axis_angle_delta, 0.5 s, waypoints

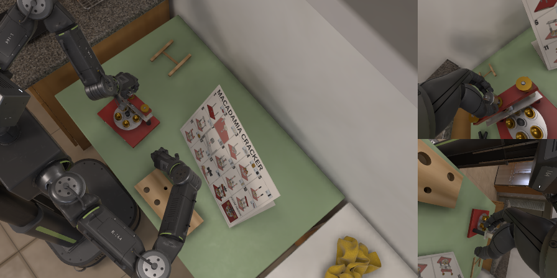R 380 -247 155, 58 41 -71, -66 74 -11, 44, tips 13 11 104, 20 67 106, 5 68 106, -8 34 55, -18 32 50. L 426 6 188, -1 1 -100, -98 -19 1, 25, tips 13 -18 104, 20 -54 106, 5 -58 105, -9 -34 55, -18 -33 50. Base. Camera 155 -612 1550, 25 21 -94, 74 -67 4

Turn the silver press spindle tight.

right position: 0.0 0.1 0.0; rotation: -0.81 0.57 -0.13 0.1; gripper: 4.4; thumb: 0.0 0.1 0.0; index: 0.0 0.0 0.0; middle: 0.0 0.0 0.0; ring: 0.0 0.0 -0.1; little: 0.0 0.0 0.0
left position: -0.1 0.1 -0.1; rotation: -0.01 0.00 -1.00 64.2; gripper: 0.6; thumb: 0.1 -2.4 -0.7; index: -0.2 1.2 -0.4; middle: 0.0 1.0 -0.4; ring: 0.0 0.0 -0.3; little: 0.1 0.0 -0.3
base: 0.0 0.0 0.0
